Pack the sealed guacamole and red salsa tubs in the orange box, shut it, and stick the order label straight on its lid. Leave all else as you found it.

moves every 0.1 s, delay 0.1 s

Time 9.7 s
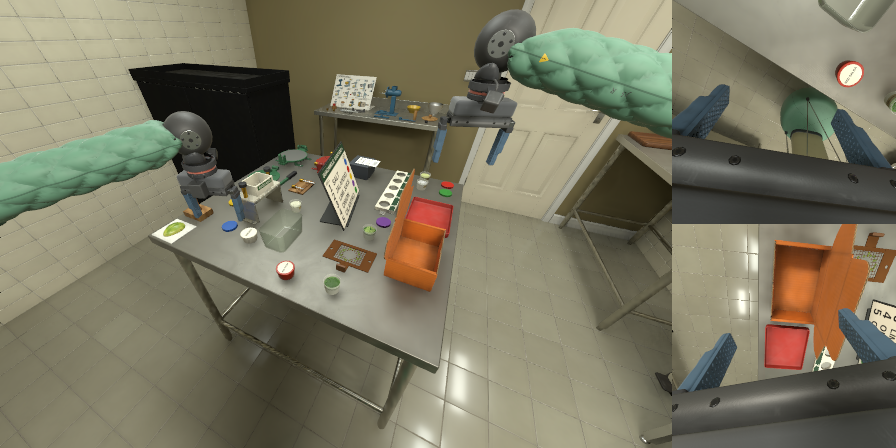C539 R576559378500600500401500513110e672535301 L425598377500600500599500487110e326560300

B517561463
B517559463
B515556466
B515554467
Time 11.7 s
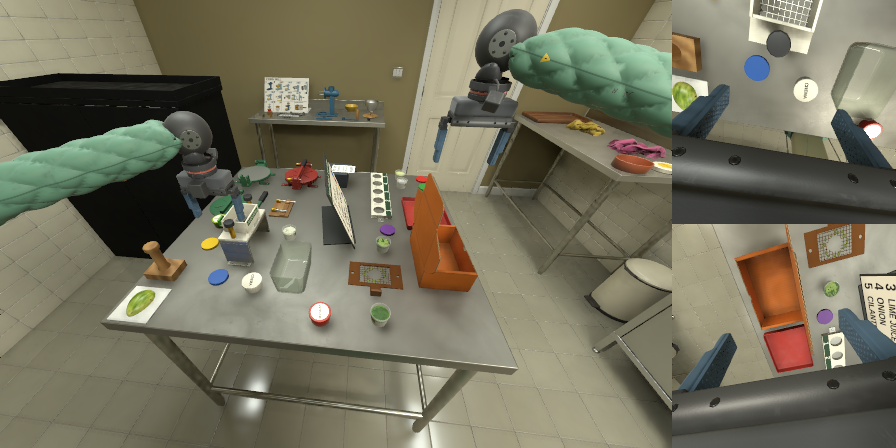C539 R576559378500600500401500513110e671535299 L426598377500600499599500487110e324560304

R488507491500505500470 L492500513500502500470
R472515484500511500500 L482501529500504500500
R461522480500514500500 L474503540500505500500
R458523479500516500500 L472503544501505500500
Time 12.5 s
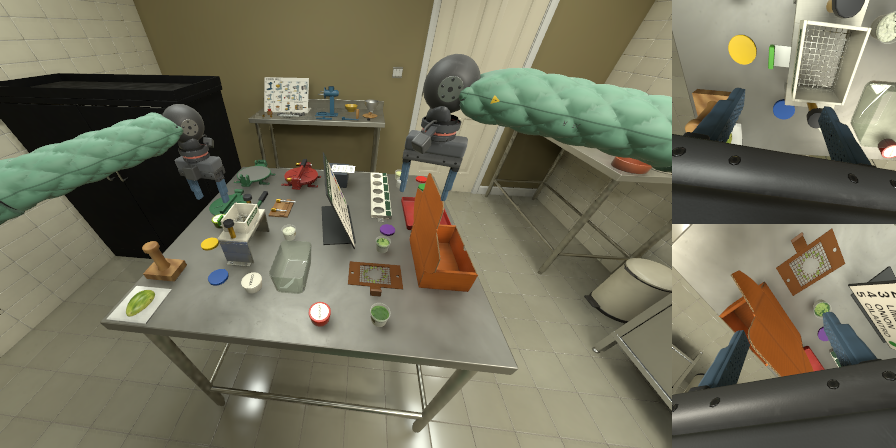C539 R550574364500600500412500547080e663537309 L409600405501600499597499475080e327562308

R459524476500516500500 L474506544501506501500e514502521
R458524477500517501500 L474512543501506500500
R458525477500517501500 L477522539501507500500
R459525476500517500500 L481533532501507501500
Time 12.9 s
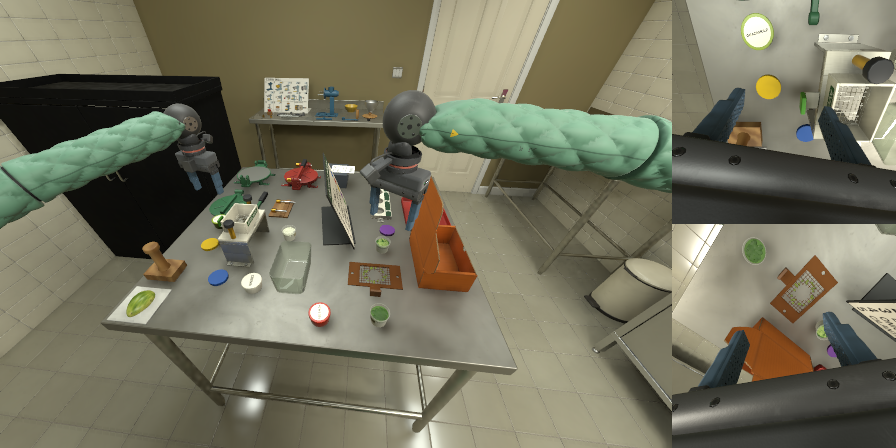C539 R532586355500600500426500567080e654539319 L397605424501600499594499466080e331563315

R459524475500517500500e468507527 L485541525501506501500
R459525476501517501500 L489545519501506501500
R461527477501516501500 L493539513501505500500e511514512
R463531478500517501500 L496530509501504500500e510510511
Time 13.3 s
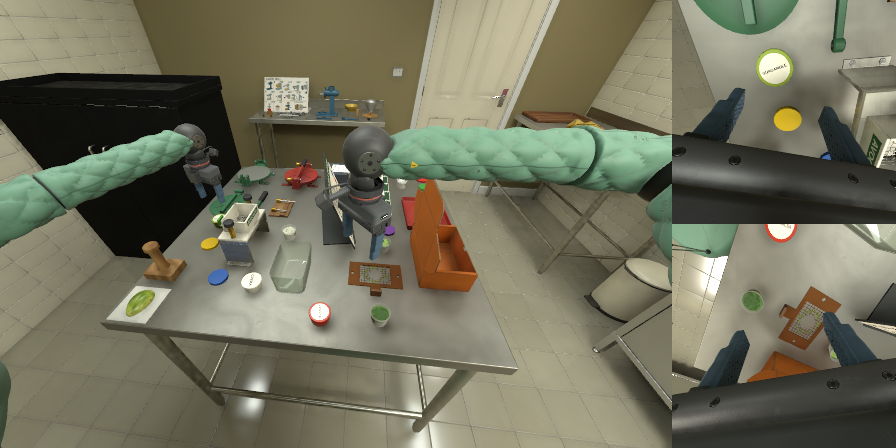C539 R514597346500600500444500583080e641541330 L391623434500600499591500458080e335568319

R467536480500517500500 L498515504
R471540483500517500500 L500504500
R475543485500517501500
R479544486500516501500
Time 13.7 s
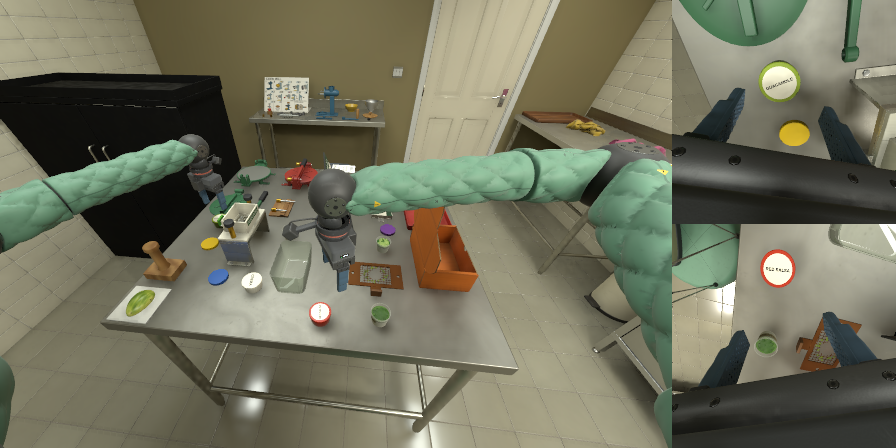C539 R500613338501600500467500594080e627549339 L391629436500600500589500455080e337570320

R483539489501514501500
R487529492501511500500e484521507
R493515495e490510505 L501498499
R498504497
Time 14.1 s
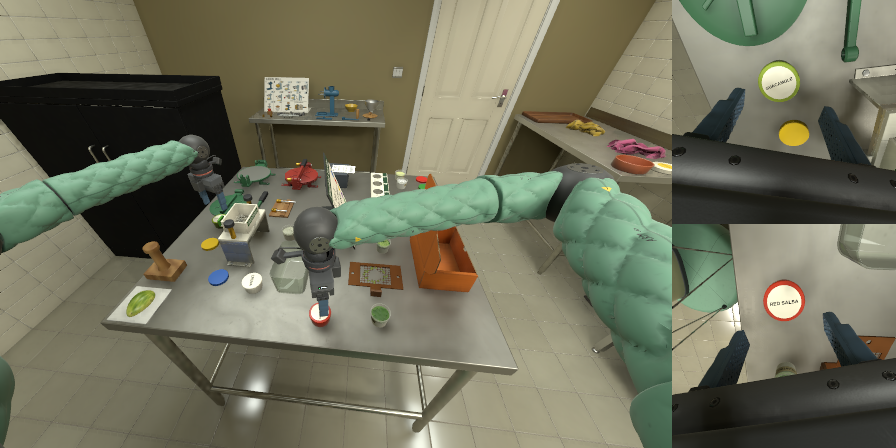C539 R493630334501600500485500599080e618561344 L391630436500600500589500455080e337570320

hold
hold
hold
hold
L501497498
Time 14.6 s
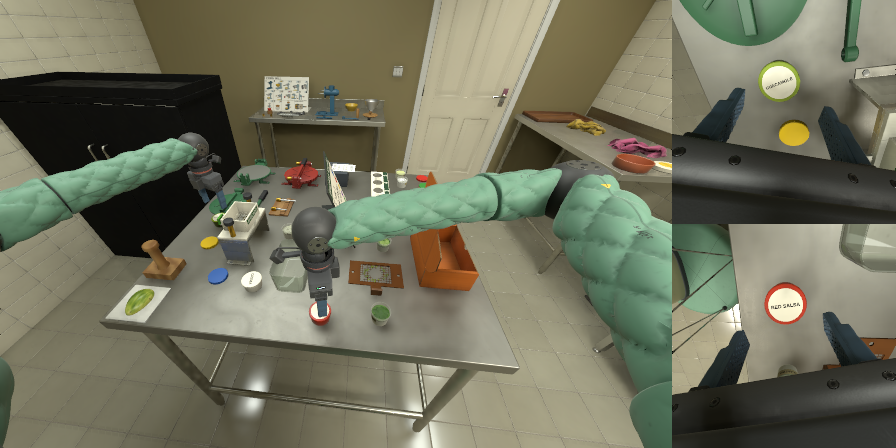C539 R493628334500600501485500599080e617559344 L391628436500600500589500455080e337569320

R500500500
hold
R501499499 L501497499
hold
hold
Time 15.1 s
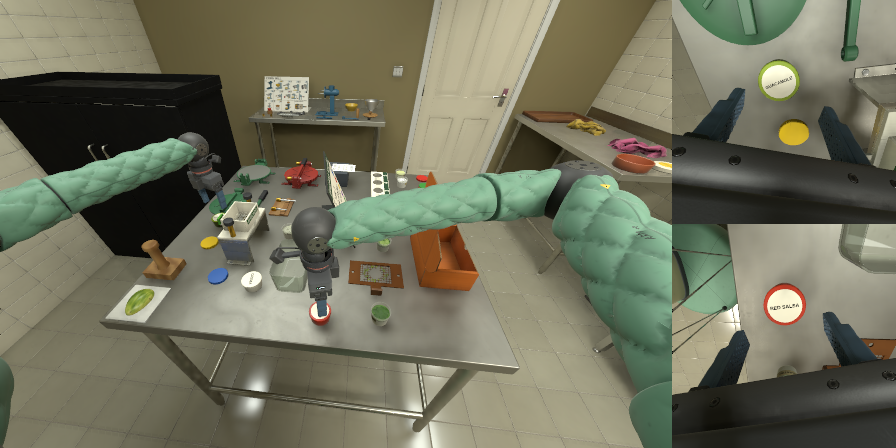C539 R493628335500600500485500599080e617559344 L391628436500600500589500455080e337569320

R499515499 L499514499
R498531499500501501500 L497531499
R499539499 L497540499500500501500
R500538500 L500538499
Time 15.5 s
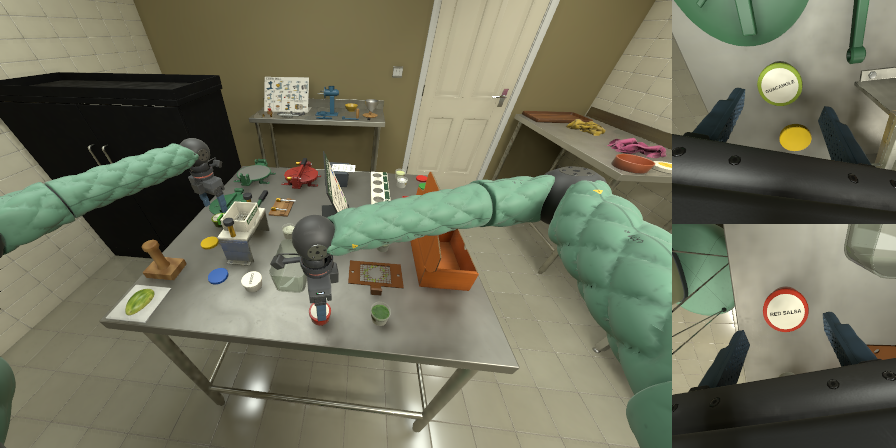C539 R492635335500600500486500599080e616564345 L390634436500600500589500455080e337572320

R501532498500500500500 L501532498
R501523498 L501522498
R501511499 L501509499e507505507
L501502498e506502507
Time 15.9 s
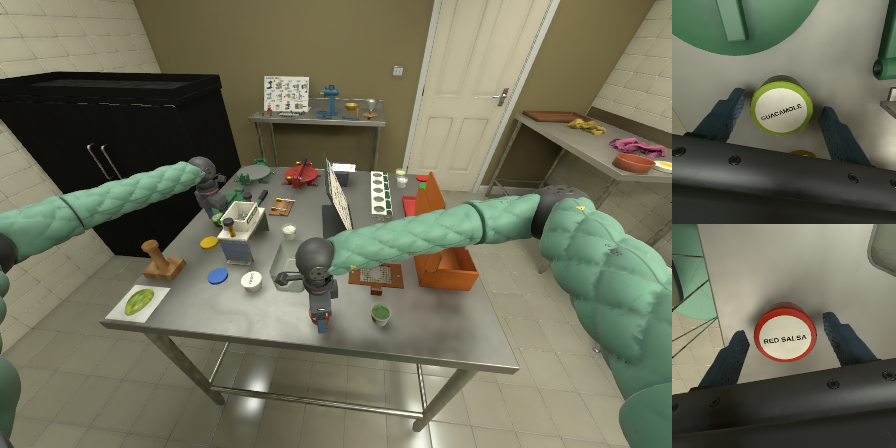C539 R492649335500600500486500599080e616573343 L390648436500600500589500455080e338577320

L501498499
hold
hold
hold
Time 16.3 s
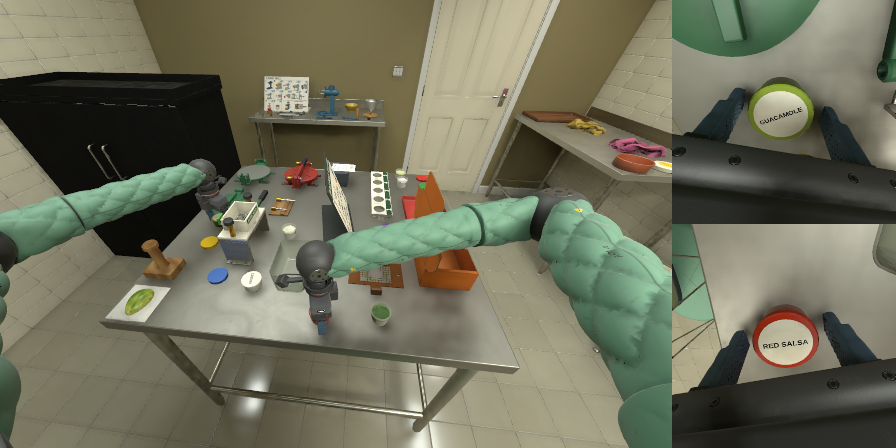C539 R492650335500600500486500599080e616573344 L390649436500600500589501455080e338576321

R501498498500500500475 L501498499500500500475
hold
hold
R500499499
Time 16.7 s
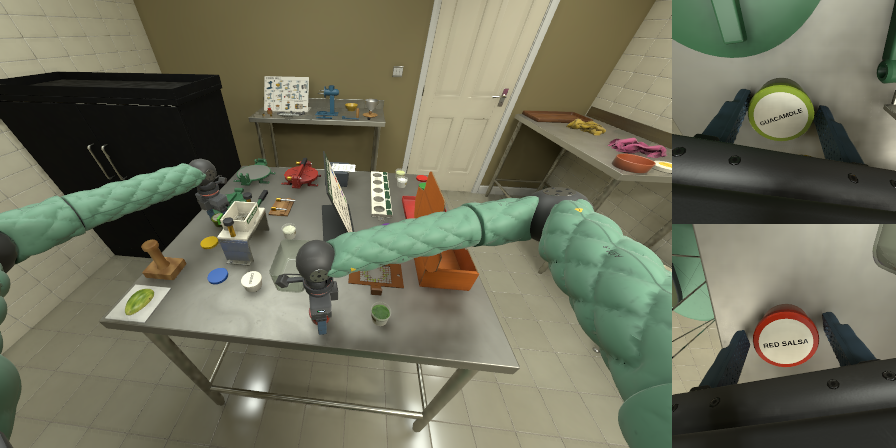C539 R492649335500600500486500599068e616573343 L390649436500600500589500455059e338576321

hold
hold
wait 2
R501490499 L501488499
R501474499e500485502 L501471499
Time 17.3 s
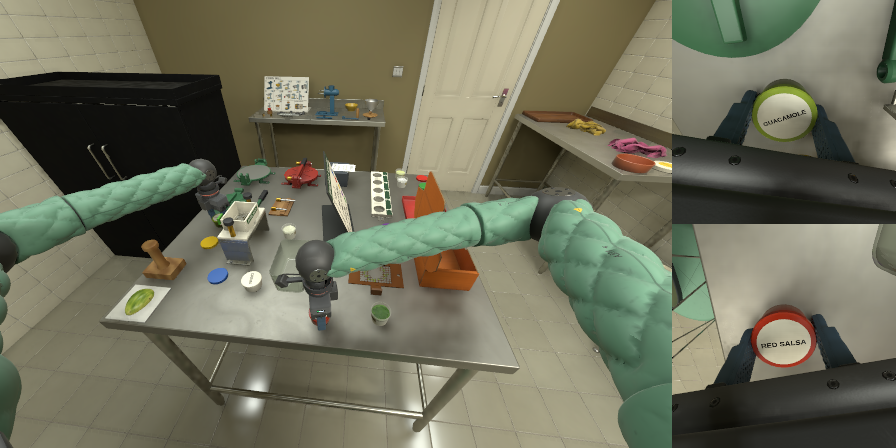C539 R492649335500600500486500599059e616573344 L390649436500600500589500455057e338576321

R501458499e500474503 L501454498
R501449499 L501445497
R504447501 L505442497
R509447506 L512443496e506485510
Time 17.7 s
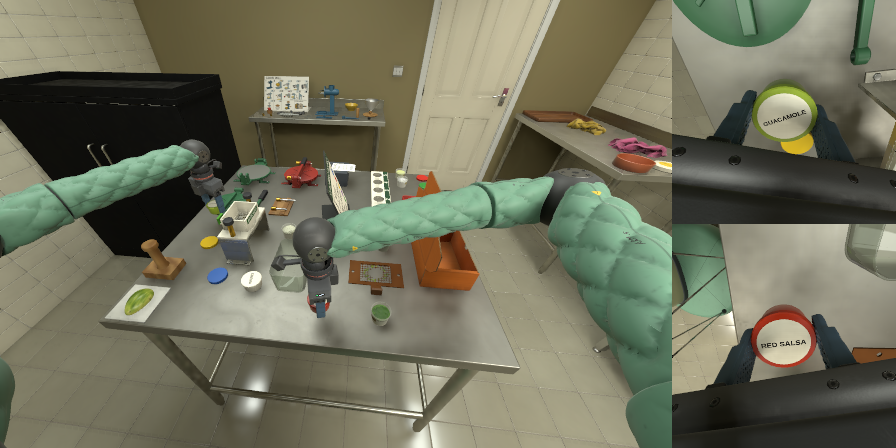C539 R492632335500600500486500599059e617563344 L390630436500600500589500455057e337571320

R515449512 L519444495e507484511
R521452517 L524447493
R524454520 L527448491
R525454521 L528448491
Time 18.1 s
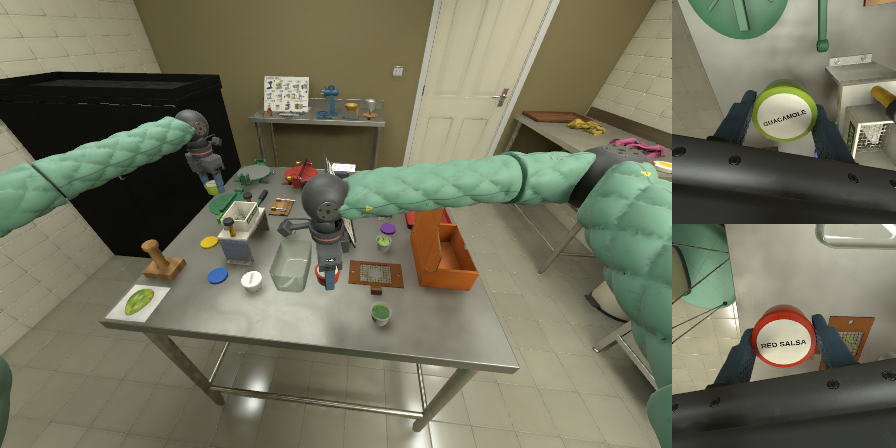C539 R499611341500600500486500599059e624551341 L398608434500600500589501455057e337564321

R524456520 L527449491
R523457520e518479488 L527450491e513486517
R524455521e517477487 L528449491e516484517
R525455520 L528448491e516485519
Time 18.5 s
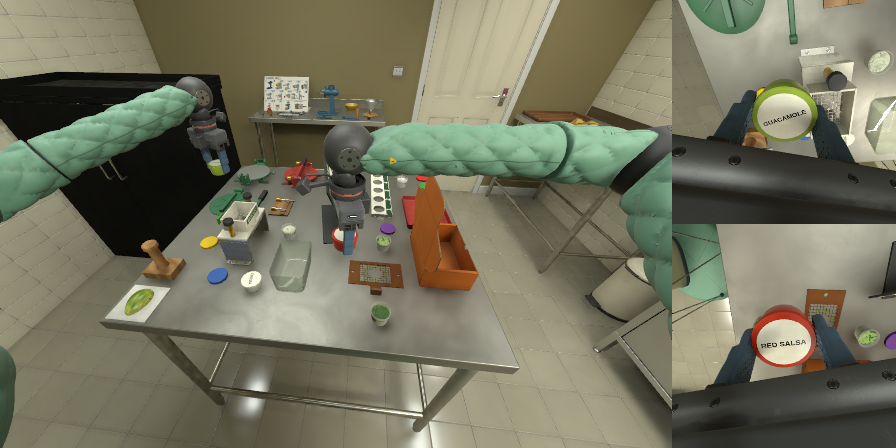C539 R509593350500600500486500599059e633541335 L409587430500600500589501455057e340559325

R525455521 L529448491e518485519
R525457521 L528450491e516477516
R524456520 L525454492e516471515
R524455520 L521460493e513470510
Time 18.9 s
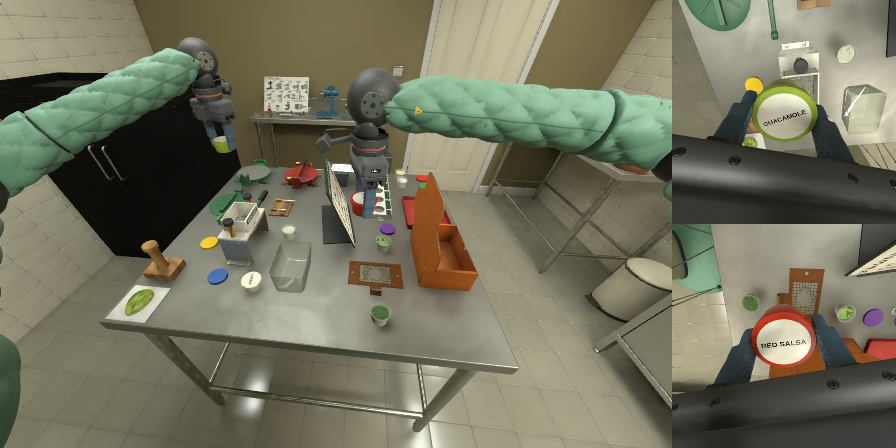C539 R519575359500600500486500599059e640532329 L420567427500600500589501455057e345550331

R522460518 L514473494e510476507
R518467515
R512477509 L502496498
R505489503
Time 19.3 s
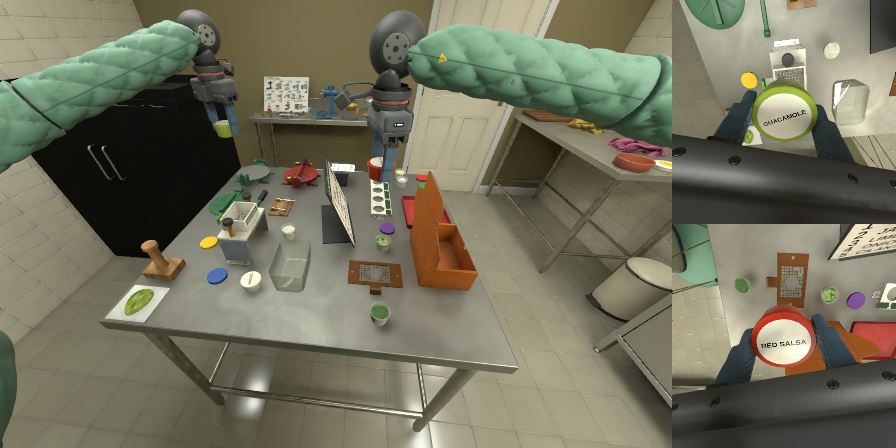C539 R527559367500600500486500599059e644525324 L424558425499600500589501455057e346539332

hold
hold
hold
hold
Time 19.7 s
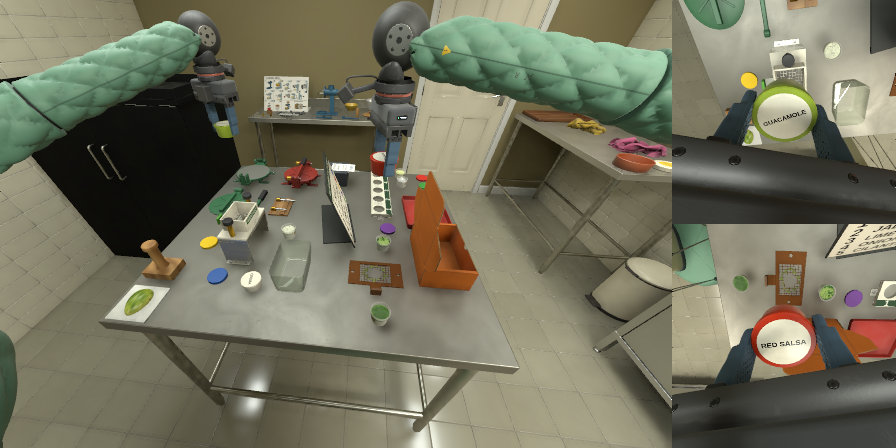C539 R528558367500600500486500599059e645524323 L425558425500600500589500455057e347539332

hold
L501497498
hold
hold
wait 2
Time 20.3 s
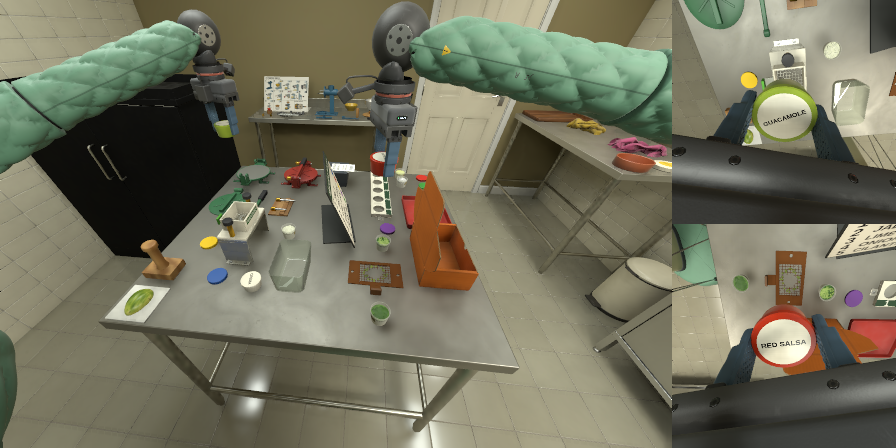C539 R528558367500600500486500599059e644524323 L425558425500600500589500455057e347539332

B500499501
B499495503
B497489507
B495483511
B494477515
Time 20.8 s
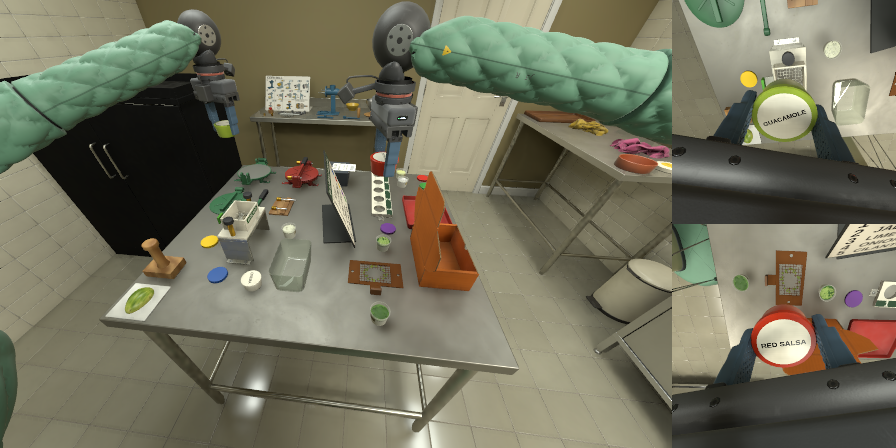C539 R528558367500600500486500599059e646524323 L425558425500600500589500455057e348539332

B492471518
B491465522
B490459526
B489455529
